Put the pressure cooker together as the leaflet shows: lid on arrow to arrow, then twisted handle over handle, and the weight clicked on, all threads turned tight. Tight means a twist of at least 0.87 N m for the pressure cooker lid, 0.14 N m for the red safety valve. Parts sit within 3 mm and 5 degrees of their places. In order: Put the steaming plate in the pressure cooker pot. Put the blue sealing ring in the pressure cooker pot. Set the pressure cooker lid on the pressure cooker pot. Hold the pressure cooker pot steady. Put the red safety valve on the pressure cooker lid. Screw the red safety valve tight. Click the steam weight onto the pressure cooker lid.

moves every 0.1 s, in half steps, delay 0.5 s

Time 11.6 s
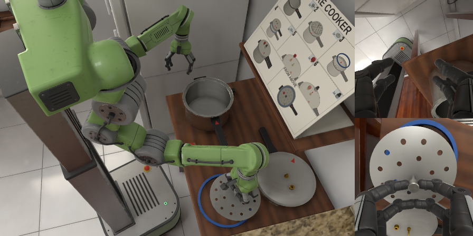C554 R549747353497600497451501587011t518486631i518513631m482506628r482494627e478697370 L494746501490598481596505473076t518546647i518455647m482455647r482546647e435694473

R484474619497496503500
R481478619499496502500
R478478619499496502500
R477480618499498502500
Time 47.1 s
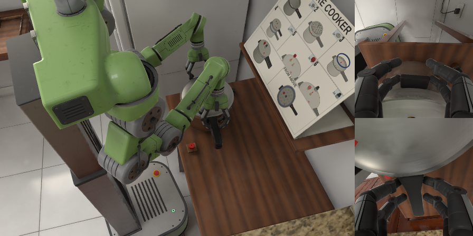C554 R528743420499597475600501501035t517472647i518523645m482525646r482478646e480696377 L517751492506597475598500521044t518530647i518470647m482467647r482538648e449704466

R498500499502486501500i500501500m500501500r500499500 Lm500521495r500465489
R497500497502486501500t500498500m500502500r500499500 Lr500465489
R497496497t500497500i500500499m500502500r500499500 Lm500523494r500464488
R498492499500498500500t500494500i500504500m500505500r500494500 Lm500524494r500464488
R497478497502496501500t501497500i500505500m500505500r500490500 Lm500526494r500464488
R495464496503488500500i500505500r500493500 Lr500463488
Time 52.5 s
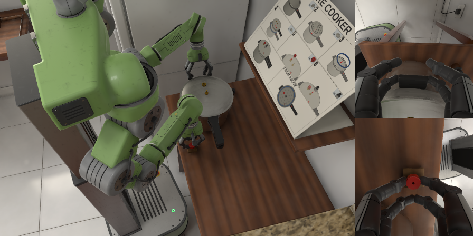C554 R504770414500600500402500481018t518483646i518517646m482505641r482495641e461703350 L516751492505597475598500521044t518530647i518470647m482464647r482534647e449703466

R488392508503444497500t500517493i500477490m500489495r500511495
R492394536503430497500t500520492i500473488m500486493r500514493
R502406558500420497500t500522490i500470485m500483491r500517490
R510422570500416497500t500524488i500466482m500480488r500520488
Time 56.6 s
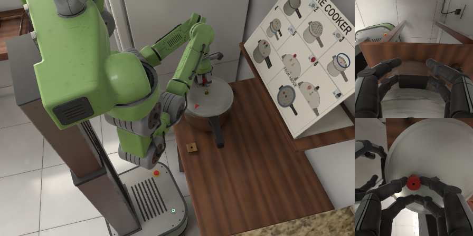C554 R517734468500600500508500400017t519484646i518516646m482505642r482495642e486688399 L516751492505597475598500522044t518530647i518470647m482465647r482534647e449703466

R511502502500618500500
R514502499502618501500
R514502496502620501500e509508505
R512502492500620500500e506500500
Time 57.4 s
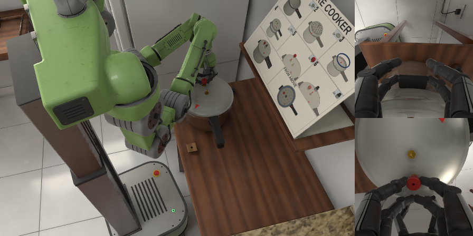C554 R521734472500600500401500510017t518484646i518516646m482505642r482495642e490694405 L516751492505597475598500521044t518530647i518470647m482465647r482534647e449702466

R502502480500620500500e498502487 Le502506501
R499502480500616500500e496502486
R496502483500592500500e496504489
R496502489500564500500e498502493
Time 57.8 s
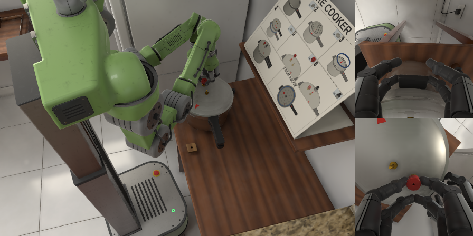C554 R524734470500600500444500583016t518484646i518516646m482505642r482495642e490694404 L516751492505597475598500522044t518530647i518470647m482465647r482534647e449702466

R497502492500534500500e500500497
R497502495500512500500e500500500
R498502496
hold
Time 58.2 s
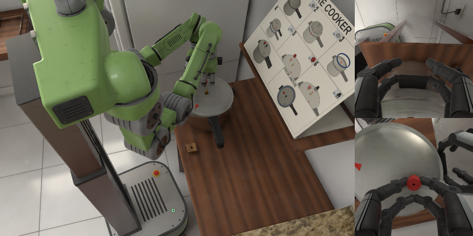C554 R524734467500600500526500597016t518484645i518516646m482505642r482495642e490694402 L516751492505597475598500521044t518530647i518470647m482465647r482534647e449703466

R500498497
hold
hold
hold
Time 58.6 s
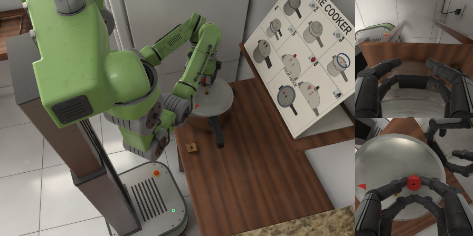C554 R524734466500600500546500589016t518484645i518516646m482505642r482495642e490694401 L516751492505597475598500521044t518530647i518470647m482465647r482534647e449703466

R498500496t500521490i500468483m500480488r500520488
R498502496t500509497i500485495m500491496r500509496
R498502496500502500500t500499500i500500501m500501500r500499500
R498502496500498500500t500499500i500501500m500502500r500498500
R500502500498472499500t500499500i500501500m500503500r500497500
R502500504498440499500t500498500i500501499
R501498508500410500500t500495499i500503499m500505500r500495500
R498498511500392500500t500494500i500504499m500511502r500489502
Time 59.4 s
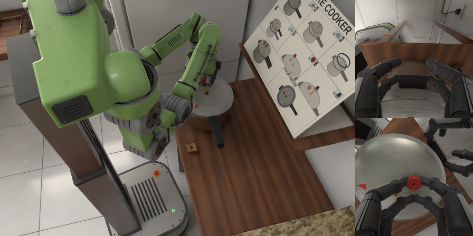C554 R524734466500600500546500589018t518483646i518517646m482506642r482495642e490694401 L516751492505597475598500521044t518530647i518470647m482465647r482534647e449703466

R495498512500382500500t500496500i500504500m500512503r500488503
R492496512502380501500t500499501i500502500m500509503r500490503
R491498511502382501500i500501501m500505503r500494503
R488498508501382498500m500503502e494476500 Le502502501
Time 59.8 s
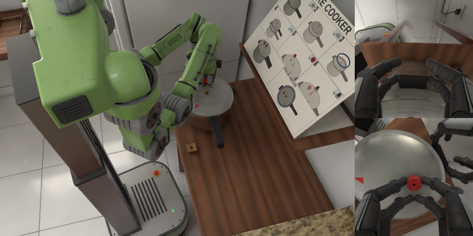C554 R524734467500600499518501598023t518481646i518520646m482509642r482492642e490692402 L516751492505597475598500521044t518530647i518470647m482465647r482534647e449703466

R486498504501380498500m500502501r500498501
R483498501500380500500
R483498498500382500500
R484498494500382500500
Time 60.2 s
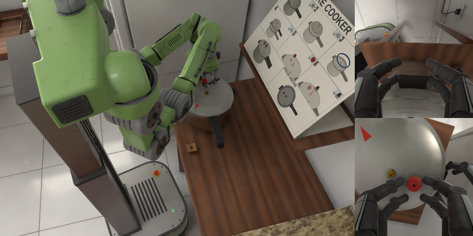C554 R523734470499600500436500577031t518476646i518524646m482521645r482480645e490688403 L516751492505597475598500521044t518530647i518470647m482465647r482534647e449703466

R484498491500382500500
R485498490500382500500
R488498487500380500500
R490498484500380500500
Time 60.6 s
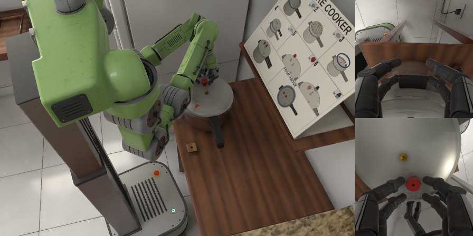C554 R520734472500600500400500498031t518477646i518524647m482523647r482477647e488683402 L516751492505597475598500521044t518530647i518470647m482465647r482534647e449703466

R495498482500380500500e495500485
R497498482500382500500e498512487
R500498482500382500500e499512489
R505496483500386500500e501504490
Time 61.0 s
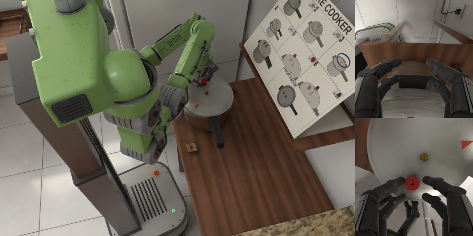C554 R517734470500600500438500422031t518477646i518524647m482523647r482477647e486680400 L516751492505597475598500521044t518530647i518470647m482465647r482534647e449703466

R505498486500406500500e502504494
R504500490500436500500e503502497
R500500494500466500500e503500500
R500498497
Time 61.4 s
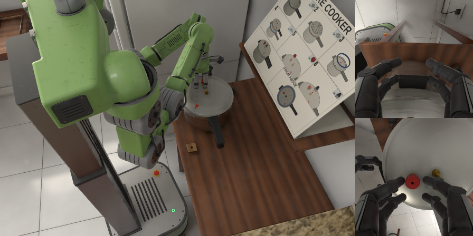C554 R516734467500600500522500402031t518477646i518524647m482523647r482477647e485681397 L516751492505597475598500522044t518530647i518470647m482465647r482534647e449703466

hold
hold
R498498499t500505500i500494500m500495500r500506500
R498498499500502500500t500510500i500489500
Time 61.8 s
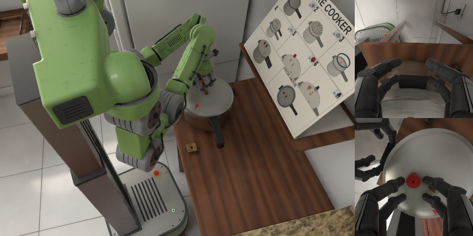C554 R517733465500600500574500433031t518477646i518524647m482523647r482477647e485682395 L516751492505597475598500522044t518530647i518470647m482465647r482534647e449703466

Rt500504500i500494500m500495500r500506500
R498500499500502500500t500505500i500499500m500495500r500506500
R498500499500504500500t500499500m500495500
R498500499500508500500t500504499i500491497m500494498r500506498
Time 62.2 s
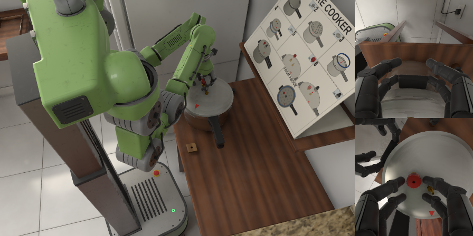C554 R517733465500600500575500434029t518478646i518523647m482523647r482478647e485682395 L516751492505597475598500521044t518530647i518470647m482465647r482534647e449703466

R498500499500516500500t500512495i500478491m500484493r500516492
R497498500500526500500t500521490i500468484m500475486r500526485
R495498503500544500500t500523489i500467483m500476486r500524486
R493498508500562500500t500524489i500467483
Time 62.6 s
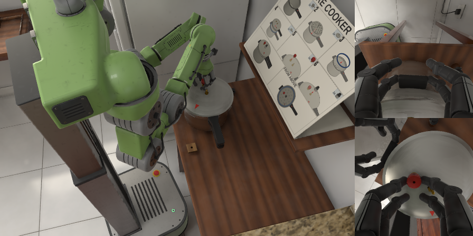C554 R517733465500600500573500432021t518482647i518520647m482515647r482486647e485682396 L516751492505597475598500522044t518530647i518470647m482465647r482534647e449703466

R494498510500586500500m500480489
R494498513501606498500t500523489
R498498514501614498500
R501498514500614500500
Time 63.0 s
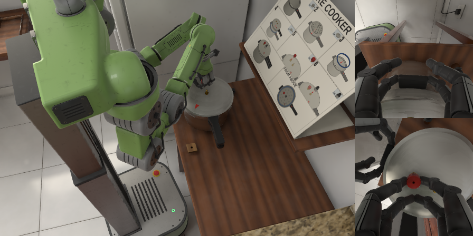C554 R517734466500600500558500419017t518484646i518517646m482506642r482496642e485683396 L516751492505597475598500521044t518530647i518470647m482465647r482534647e449703466

R504498514500614500500
R508498512501616498500
R511498509501616498500
R513498506500616500500
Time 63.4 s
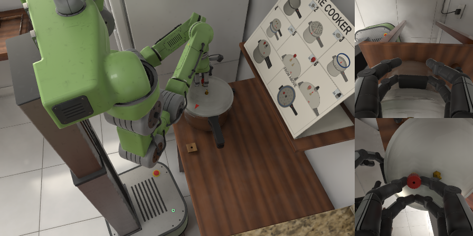C554 R516734469500600500489500401017t518484646i518517646m482506642r482496642e485686400 L516751492505597475598500521044t518530647i518470647m482465647r482534647e449703466

R514498505502616501500
R516498500501616498500
R515498495500616500500
R514498493500614500500
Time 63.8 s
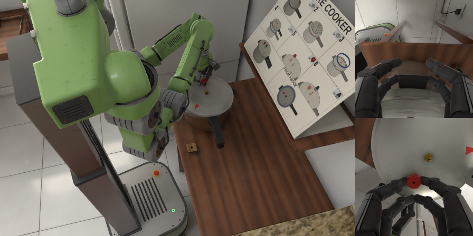C554 R518734472500600500417500444017t518484646i518517646m482506642r482496642e487690404 L516751492505597475598500521044t518530647i518470647m482465647r482534647e449703466

R512498489500614500500e508504499
R510498485500616500500e505498494
R508498485500616500500e502500491
R505498483500616500500
